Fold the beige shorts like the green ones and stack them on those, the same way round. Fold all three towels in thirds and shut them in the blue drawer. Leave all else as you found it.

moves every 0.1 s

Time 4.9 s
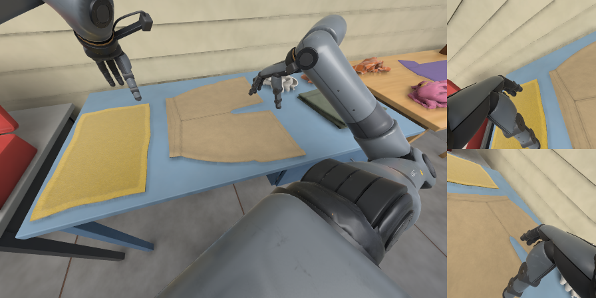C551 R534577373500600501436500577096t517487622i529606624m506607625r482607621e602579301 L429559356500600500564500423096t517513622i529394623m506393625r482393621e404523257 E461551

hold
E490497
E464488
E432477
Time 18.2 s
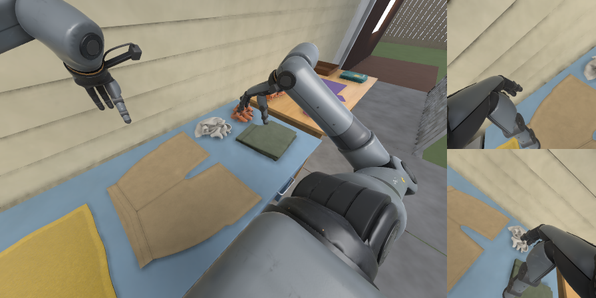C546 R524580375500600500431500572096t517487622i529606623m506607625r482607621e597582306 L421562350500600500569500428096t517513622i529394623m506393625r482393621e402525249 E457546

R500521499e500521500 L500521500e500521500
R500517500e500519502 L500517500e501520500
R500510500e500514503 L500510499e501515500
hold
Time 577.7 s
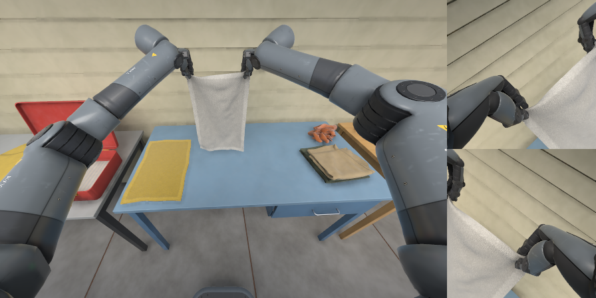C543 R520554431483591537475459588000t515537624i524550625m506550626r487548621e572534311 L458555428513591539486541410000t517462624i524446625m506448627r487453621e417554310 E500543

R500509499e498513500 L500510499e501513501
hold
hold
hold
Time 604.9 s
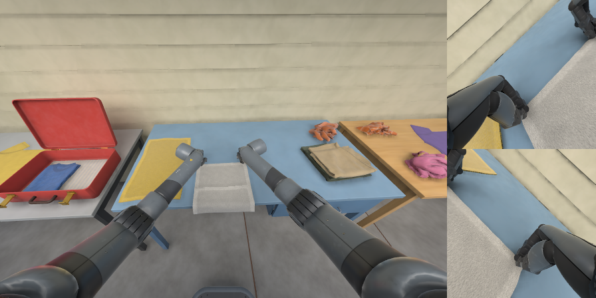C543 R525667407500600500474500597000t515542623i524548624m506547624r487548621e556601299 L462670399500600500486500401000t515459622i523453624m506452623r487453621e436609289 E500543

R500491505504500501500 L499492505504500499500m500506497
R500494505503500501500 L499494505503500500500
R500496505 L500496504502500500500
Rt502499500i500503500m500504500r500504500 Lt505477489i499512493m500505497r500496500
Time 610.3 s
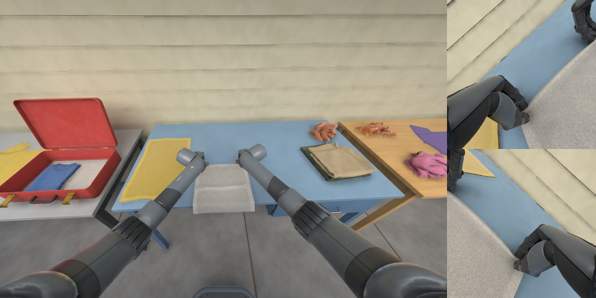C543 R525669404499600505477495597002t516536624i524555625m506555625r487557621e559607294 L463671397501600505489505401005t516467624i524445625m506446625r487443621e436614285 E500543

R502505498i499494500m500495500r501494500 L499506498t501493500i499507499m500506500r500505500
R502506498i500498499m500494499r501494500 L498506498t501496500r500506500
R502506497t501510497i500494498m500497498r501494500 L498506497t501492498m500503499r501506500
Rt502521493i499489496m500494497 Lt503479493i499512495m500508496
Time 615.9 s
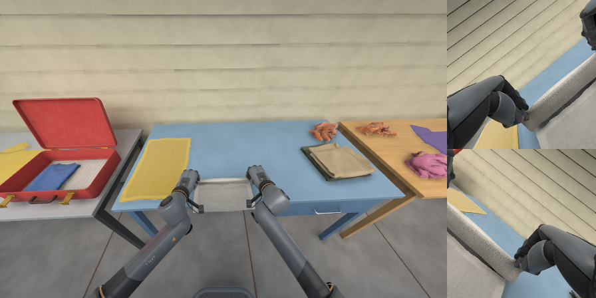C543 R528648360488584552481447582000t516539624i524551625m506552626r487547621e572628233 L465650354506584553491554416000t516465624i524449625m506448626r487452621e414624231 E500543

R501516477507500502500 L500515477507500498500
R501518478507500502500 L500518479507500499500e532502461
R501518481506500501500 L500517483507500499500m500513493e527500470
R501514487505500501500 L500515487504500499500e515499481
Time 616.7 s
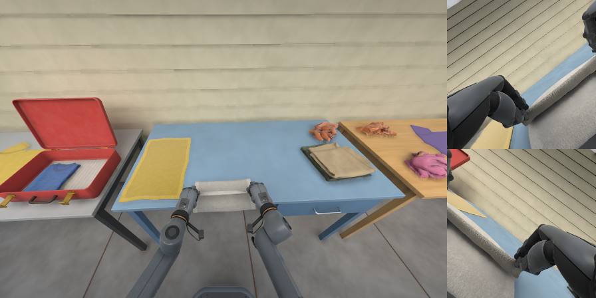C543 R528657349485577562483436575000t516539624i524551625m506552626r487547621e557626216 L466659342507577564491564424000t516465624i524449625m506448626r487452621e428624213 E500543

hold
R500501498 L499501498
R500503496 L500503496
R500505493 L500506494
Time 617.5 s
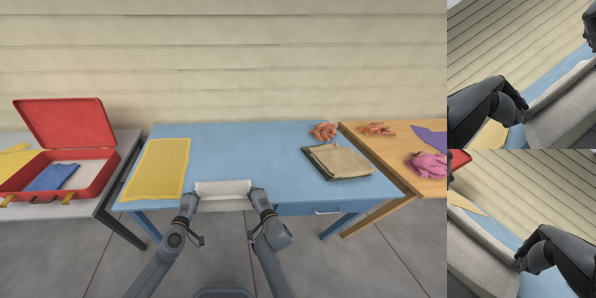C543 R528661345485577562483436575000t516539624i524551625m506552626r487547621e554625211 L467663338507576564491565424000t516465624i524449625m506448626r487452621e421622213 E500543

R500504494 L501504495
L501502498
R500501499
hold
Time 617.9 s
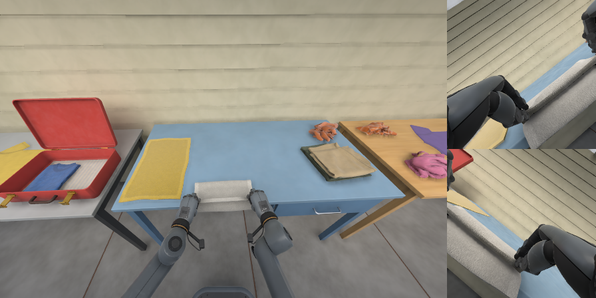C543 R528662343485577562483436575000t516539624i524551625m506552626r487547621e552625210 L467664336507576564491564424000t516465624i524449625m506448626r487452621e420622213 E500543

hold
Rt505530486m500489494r500501500 L500499499499499500500i498519491m500512493
R500499499499500500500t503520491i499490495m500496496r499506500 L500499498498499500500t503478491i499510496m500505496r500495500
R500499498t502500498i501507500m500510500r499517502 L500499498t501497497i501495499m500490499r499487501
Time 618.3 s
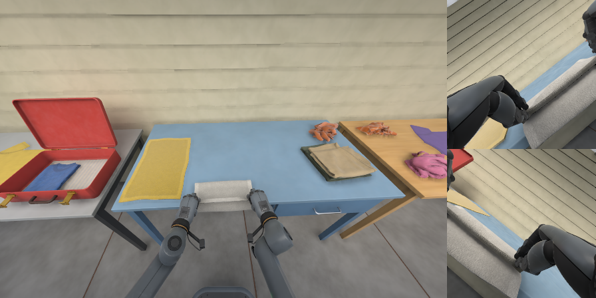C543 R529662343485577562483437575000t516539624i524552625m506554626r487550621e553625210 L467664336507578563492563423000t516464624i524448625m506446626r487450621e422622211 E500543

R500499498499500499500t501486500i502516500m500514499r498521500 L500500498499500500500t501511500i501488499m500486499r498479500
R500499498498500499500t501483500i502517499m500512498 L500500498498500500500t501514500i502483500m500487499
R500499498t500484501i501515499m500511499r499509499 L500499499t501514500i502483499m500489499
Rt500493500i501507500m500506500 L500499499t500506500i501491500m500494499r500496500
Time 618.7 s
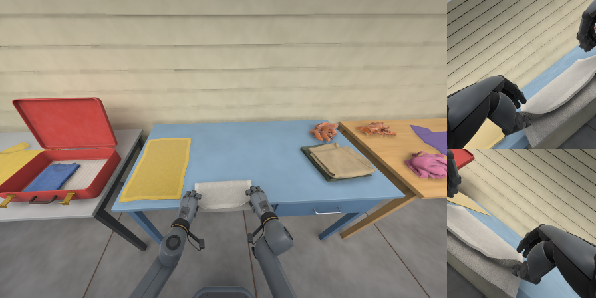C543 R529662342486579560482438577029t517524624i526570624m506569624r485570621e555624210 L467664335507579561492562422029t517477623i526430624m506431624r485431621e425622209 E500543

Ri500502500 Li500498500m500497500
Rt500501500 L500500500
Ri500499500 Lt500499500
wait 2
R500500500
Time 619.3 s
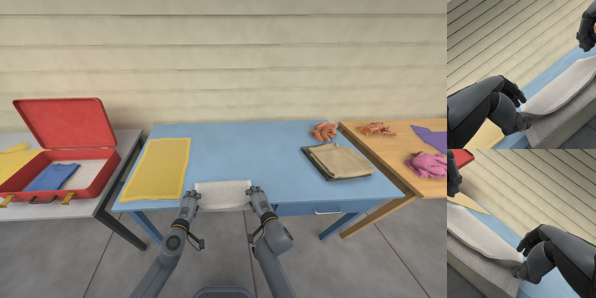C543 R529662342486579560482438577030t517524624i526570625m506570624r485570621e555624209 L467664335507579561492562422030t517477623i526430625m506429625r485430621e425622209 E500543

R500500499499500500500 L500500499
R500500496498500500500 L500500496498500500500
R501500491497500499500 L500500491497500501500
R502501485495500499500 L500500485495500501500e518496482
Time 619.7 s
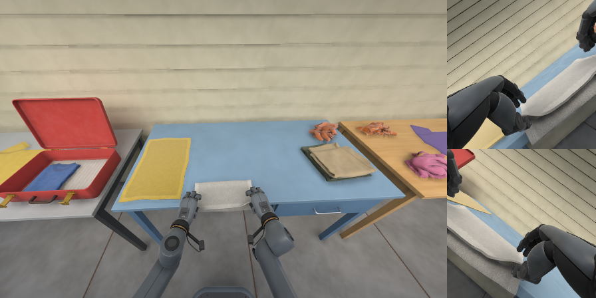C543 R529662340486580558482440578030t517524624i526570625m506570624r485570621e557624208 L467664333507580559491560420030t517476623i526430625m506429625r485430621e429622206 E500543

R502502481493500499500 L500501482493500501500e513494482
R503505482492500498500 L500505482492500501500e497494489
R502509483491499498500e526495496 L499510483491500502500e483494496
R502509483492499498500e523494495 L499510482491500501500e481494497
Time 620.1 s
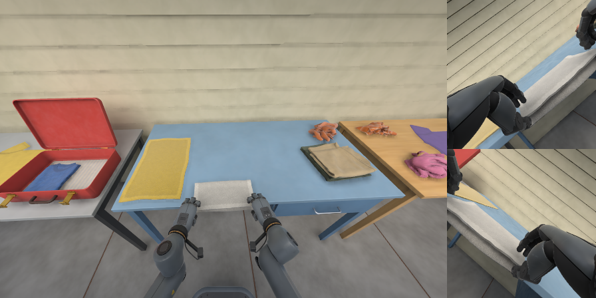C543 R530664332488587548480450585030t517524624i526570625m506570624r485570621e565621205 L467666325506587549490549414030t517476623i526430625m506429625r485430621e428619201 E500543

R503505483493500498500e517493493 L499505482493500501500e483493495
R504498484492500498500 L498497484493500501500e479492499
R504490488492500498500 L497490488492500501500
R504484494493500499500 L497485493492500501500
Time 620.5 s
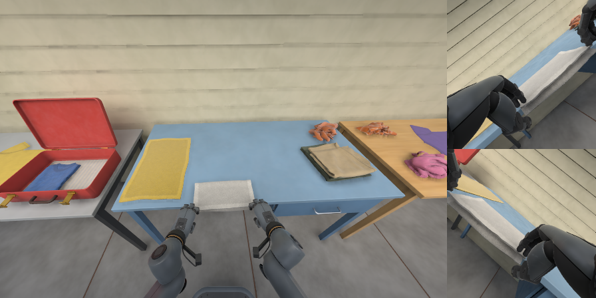C543 R532664325491592538479461590030t517524624i526570625m506570624r485570621e575618204 L466666318505592539490539409030t517476623i526430625m506429625r485430621e419616201 E500543

R504480498493500499500 L497481497493500501500
R504478500494500499500 L497479500495500501500
R503478501495500499500 L497478501496500501500
R503479503497500499500 L496479501496500501500
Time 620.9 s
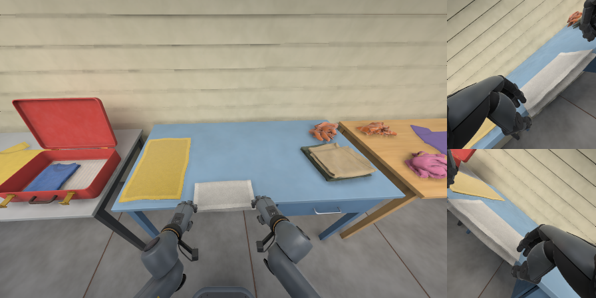C543 R533655324492595530478469593030t517524624i526570625m506570624r485570621e584617208 L464657317504595531490531406030t517476623i526430625m506429625r485430621e411614204 E500543

R504479504498500499500 L496479503
R504480507 L496479506499500500500
R503480509499500499500 L496480508499500500500
R503481511498500500500 L496481510498500500500
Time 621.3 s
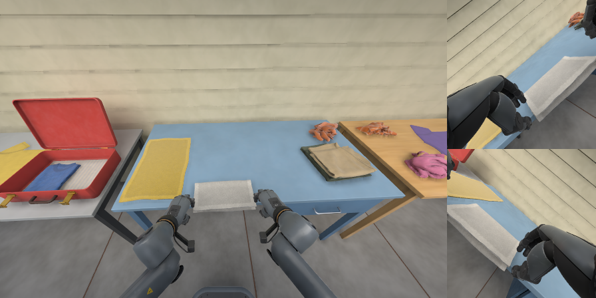C543 R535646327493596528478471593030t517524624i526570625m506570624r485570621e587617213 L463648319504596529489529405030t517476623i526430625m506429625r485430621e407614209 E500543

R503482512498500500500 L496482512498500501500
R502483514 L496483514
R502484515499500499500 L497484514499500500500
R502485516 L497484515499500500500
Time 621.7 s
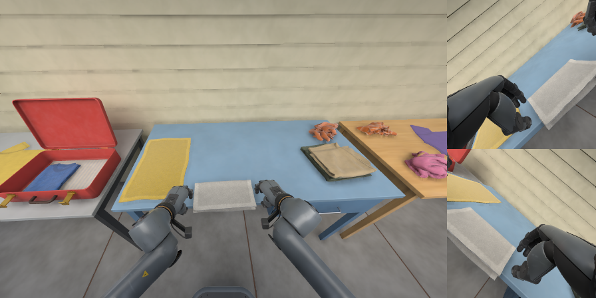C543 R536639332494596526478474594030t517524624i526570625m506570624r485570621e590619222 L461641325503596526489526404030t517476623i526430625m506429625r485430621e405616217 E500543

R502486516499500500500 L497486516499500500500
R502487517 L497487517499500500500
R501487517499500500500 L497487517499500500500
R501490515 L498490514499500500500
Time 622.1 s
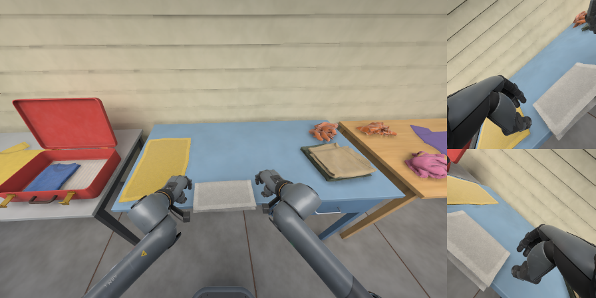C543 R536633339494597524478475594030t517524624i526570625m506570624r485570621e591620232 L460635332503597525489525404030t517476623i526430625m506429625r485430621e404618227 E500543

R501493510499500500500 L498493510
R500496504
R500498501
L500500499
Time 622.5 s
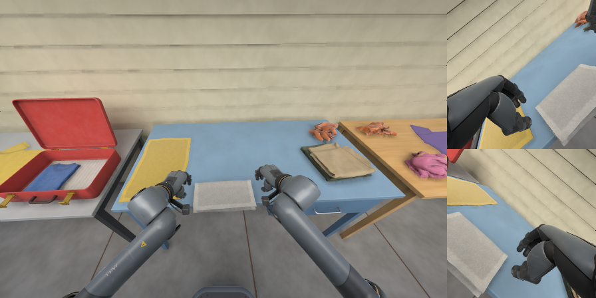C543 R536631342494597523478476595030t517524624i526570625m506570624r485570621e591620236 L459633334503597524489524404030t517476623i526430625m506429625r485430621e404618230 E500543

hold
hold
B501500496
B501500489
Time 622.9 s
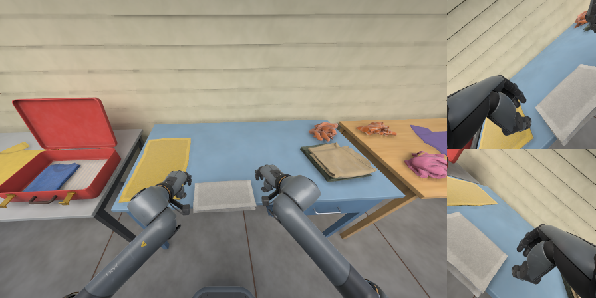C543 R537631342494597523478476594030t517524624i526570625m506570624r485570621e591620236 L459633334503597524489524404030t517476623i526430625m506429625r485430621e404618230 E500543

B502500481
B504500473
R501500500 L501500501 B505500466
L501500501 B505500459
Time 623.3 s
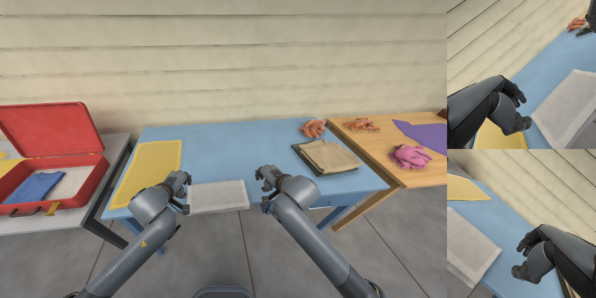C543 R537631342494597523478476594030t517524624i526570625m506570624r485570621e591620236 L459633335503597524489524404030t517476623i526430625m506429625r485430621e404618230 E500543

B506500452
R501500499 L501499500 B507500446
B508500441
B509499436
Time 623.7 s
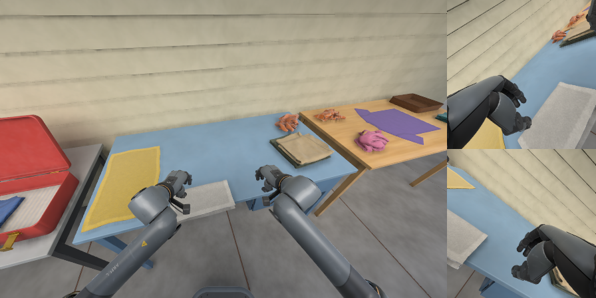C543 R537631342494597523478476594030t517524624i526570625m506570624r485570621e591620236 L459633335503597524489524404030t517476623i526430625m506429625r485430621e404618230 E500543

B510499431
L501500500 B510499426
B510499423
B510499421
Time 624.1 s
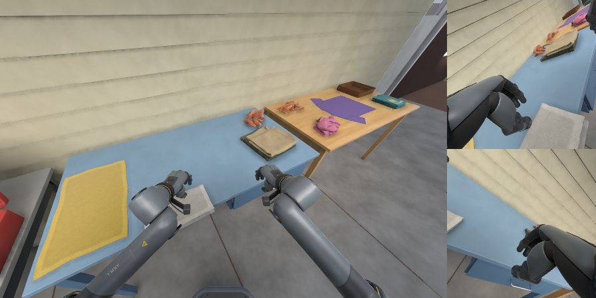C543 R537631342494597523478476594030t517524624i526570625m506570624r485570621e591620236 L460633335503597524489524404030t517476623i526430625m506429625r485430621e404618230 E500543

B511499419
R501500500 B512499416
B512499415
B511499416
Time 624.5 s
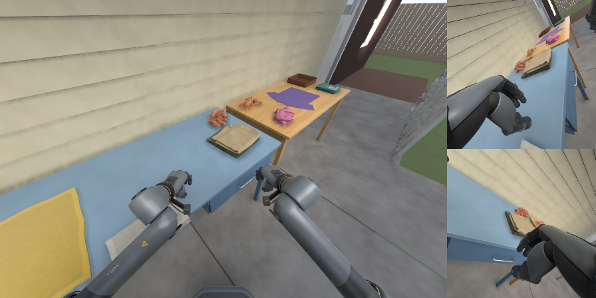C543 R537631342494597523478476594030t517524624i526570625m506570624r485570621e591620236 L460633335503597524489524404030t517476623i526430625m506429625r485430621e404618230 E500543

B511499417
B511499418
B511499420
B510499424
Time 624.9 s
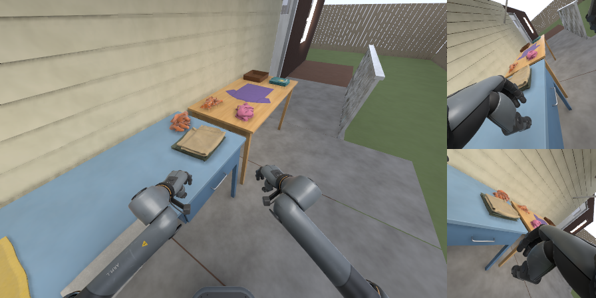C543 R537631342494597523478476594030t517524624i526570625m506570624r485570621e591620236 L460633335503597524489524404030t517476623i526430625m506429625r485430621e404618230 E500543

B510499427
B509499430
B509499436
R499499499 B508499441
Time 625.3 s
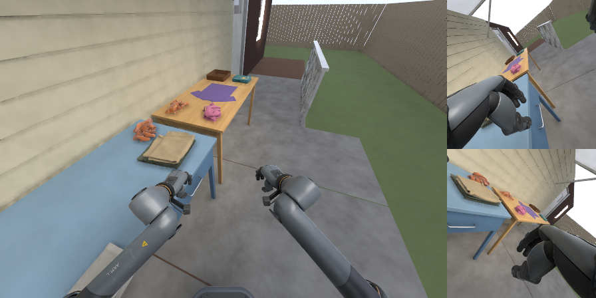C543 R537631342494597523478476594030t517524624i526570625m506570624r485570621e591620236 L460633335503597524489524404030t517476623i526430625m506429625r485430621e404618230 E500543

L499500500 B507499447
B506499453
B506499460
B505499467
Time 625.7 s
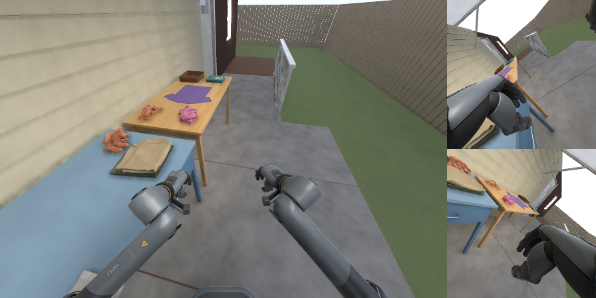C543 R537631342494597523478476594030t517524624i526570625m506570624r485570621e591620236 L459633335503597524489524404030t517476623i526430625m506429625r485430621e404618230 E500543

B503499473
R499500500 B502499481
L499500499 B502499488
R499500500 L498500499
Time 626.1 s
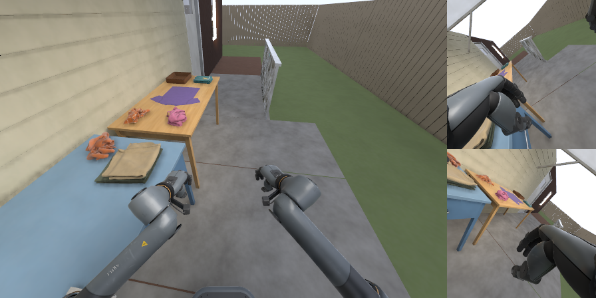C543 R537631342494597523478476594030t517524624i526570625m506570624r485570621e591620236 L459633335503597524489524404030t517476623i526430625m506429625r485430621e404618230 E500543

B505499500
B512500501
B521500502
L501501503 B530500503
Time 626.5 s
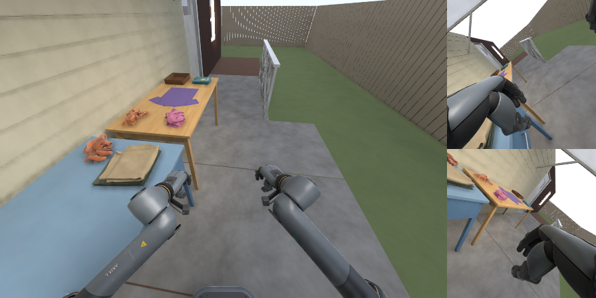C543 R537631343494597524478475594030t517524624i526570625m506570624r485570621e591620237 L459633335503597525489525404030t517476623i526430625m506429625r485430621e404618231 E500543

B538500505
B545500506
B552500505
B558500504
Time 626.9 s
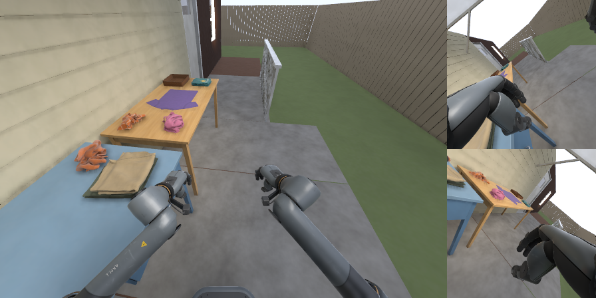C543 R537631342494597524478476594030t517524624i526570625m506570624r485570621e591620237 L459633335503597524489525404030t517476623i526430625m506429625r485430621e404618231 E500543

B561501505
B565501505
B569501504
B570501501
